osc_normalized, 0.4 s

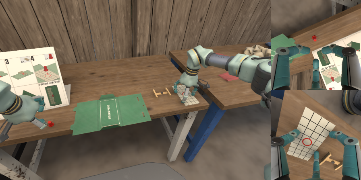R 582 -408 15, 0 1 -100, 0 100 1, 87, tips 0 -58 147, 41 25 146, -40 26 147. L 505 276 107, 45 5 -89, -14 99 -2, 35, tips 0 26 133, 22 -12 132, -22 -12 133. Base. Camera 108 -19 514, 75 -17 -64, -22 -97 0

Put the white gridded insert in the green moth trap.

[0.000, 0.006, 0.143, 0.000, 0.000, 0.000, 0.02, 0.000, 0.000, 0.000, 0.010, -0.009, -0.005, -0.012, -0.003, -0.004, 0.002, -0.001, -0.001, 0.000, 0.000, 0.000, 0.50, 0.000, 0.000, 0.000, 0.000, 0.000, 0.000, 0.000, 0.000, 0.000, 0.000, 0.000, 0.000]
